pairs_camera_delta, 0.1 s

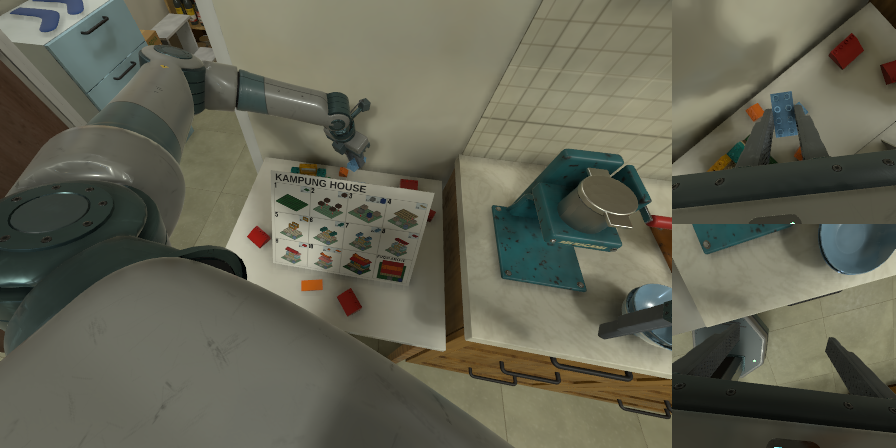R 516 213 442, 0 52 85, 83 48 -30, 128. L 67 -212 910, 26 24 93, 75 56 -35, 31. Base. Head 34 58. Camera 800, 0 -52 -85

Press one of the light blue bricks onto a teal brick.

R: position x=+0 y=+0 z=+0 | L: position x=-71 y=-7 z=+7 rotation rx=-0.1 ry=-11.9 rz=-19.1 grip=-10 | base forward=+0 left=+0 turn_left=+0.0
